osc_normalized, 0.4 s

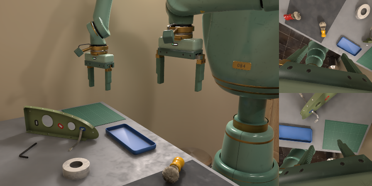R 335 -469 159, 4 1 -100, 5 -100 -1, 77. L 406 -69 254, 0 0 -100, 0 -100 0, 110. Base. Camera 1067 352 465, -73 -62 -30, -65 76 0

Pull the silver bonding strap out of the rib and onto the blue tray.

[0.193, 0.026, 0.119, 0.062, -0.255, 0.291, 0.10, 0.000, 0.000, 0.000, 0.000, 0.000, 0.000, -1.00, 0.000, 0.000, 0.000]
